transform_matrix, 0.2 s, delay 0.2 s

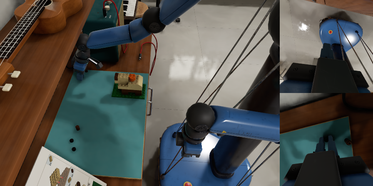R 684 -200 728, 26 -1 -97, -6 -100 0, 13. L 190 214 807, 0 0 -100, 1 -100 0, 0. Base. Camera 331 558 1510, 4 -65 -76, -100 -8 1
right matrix: 0.964 -0.060 0.260 0.684 -0.059 -0.998 -0.013 -0.200 0.260 -0.003 -0.966 0.728; gripper: 0.013
left matrix: 1.000 0.008 -0.001 0.190 0.008 -1.000 -0.001 0.214 -0.001 0.001 -1.000 0.807; gripper: 0.000
base: 0.000 0.000 0.000

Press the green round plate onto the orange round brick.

right matrix: 0.964 -0.060 0.259 0.684 -0.059 -0.998 -0.013 -0.200 0.259 -0.003 -0.966 0.727; gripper: 0.000
